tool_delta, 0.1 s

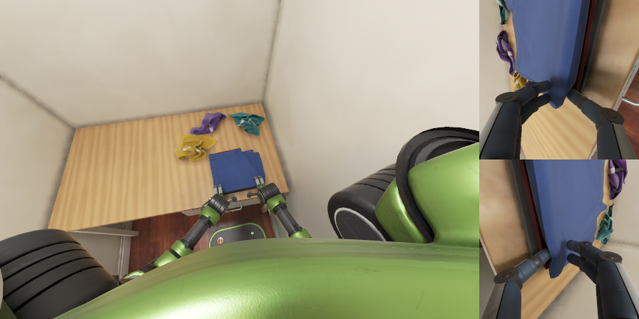R 102 941 314, -16 67 73, -14 -74 65, 23, tips 0 -21 145, 12 19 146, -12 19 146. L -114 942 264, -16 67 72, 14 74 -65, 23, tips 0 20 145, 12 -20 146, -12 -20 146. Base. Head -12 64. Camera 1822, 0 90 44, 100 0 0

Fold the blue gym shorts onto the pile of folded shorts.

R500500500500500500505t500498501i500503500m500503500 L500499500500500500506t500504501i500498500m500498500 B500500500
